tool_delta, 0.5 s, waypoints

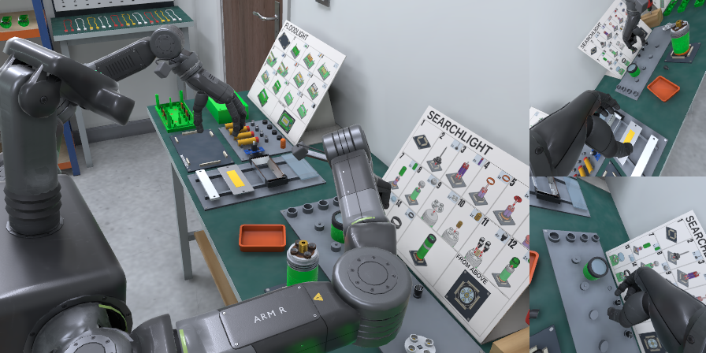R 188 621 823, 4 99 -16, 53 12 84, 13, tips 15 27 125, 15 67 126, 7 43 73, -10 40 66, -22 39 59. L -111 527 1058, 0 100 0, -99 0 15, 68, tips 15 -5 125, 21 -89 126, 4 -88 125, -12 -89 122, -28 -91 109. Base. Camera 1533, 0 53 85, 100 0 0

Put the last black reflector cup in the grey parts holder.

R568459500500561469499t500499500i500500500m500500500r500500500l500500500 L500500500t500500500i500499500m500500500r500500500l500500500 B500500500
